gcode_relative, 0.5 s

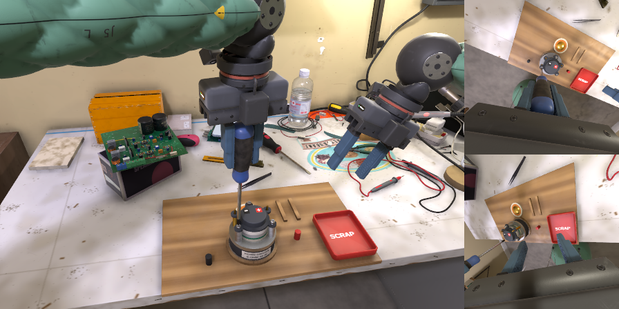R 627 -362 923, 15 39 -91, -33 -84 -42, 60. L 667 -150 996, 0 0 -100, -18 -98 0, 29. Camera 342 65 1261, 71 -43 -56, -52 -86 1

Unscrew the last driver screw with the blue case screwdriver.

T2 G91 G1 X0.7 Y2.0 Z0.2 A-0.2 B0.1 C-61.0 S0.0
